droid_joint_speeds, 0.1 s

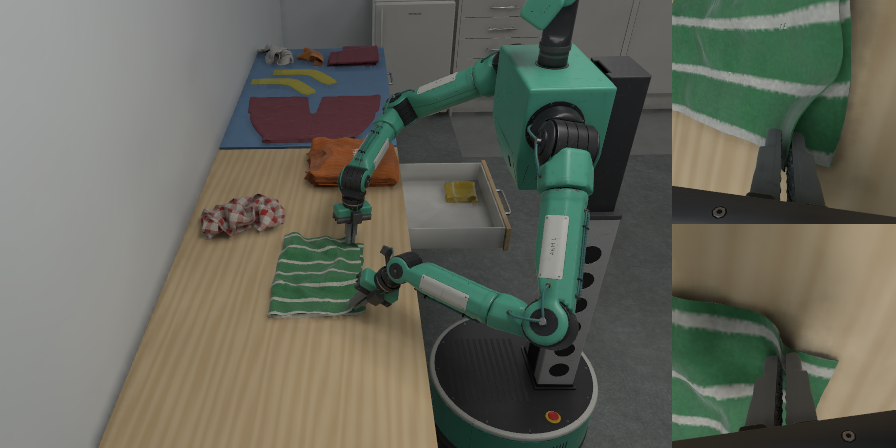R joints 59 25 -87 90 59 -74 -44, 566 -52 806, 8 9 -99, -93 -36 -11, 4. L joints 11 47 -39 111 -155 51 -46, 553 254 813, 61 -22 -76, -78 -1 -62, 6. Torso joints 717. Base. Camera 548 1454 1896, 3 -82 -57, -100 -2 -3

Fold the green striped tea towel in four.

[-0.02, 0.04, -0.01, 0.06, -0.03, 0.01, 0.03, 0.80, 0.00, 0.00, 0.00, 0.00, 0.00, 0.00, 0.00, 0.89, 0.000, 0.000, 0.000, 0.00]
